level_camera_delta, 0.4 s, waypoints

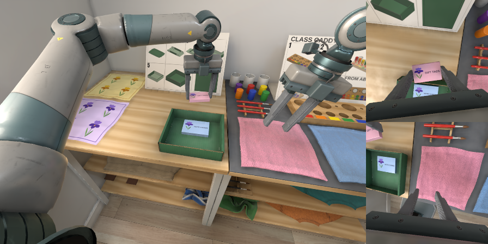R 284 319 341, -20 98 3, 96 20 -17, 50. L 67 355 559, -1 99 13, 100 0 8, 84. Base. Head 20 42. Camera 450, 0 67 74, 100 0 0

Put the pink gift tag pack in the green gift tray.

R500500500500500500500 L475517337499527500495 E500500
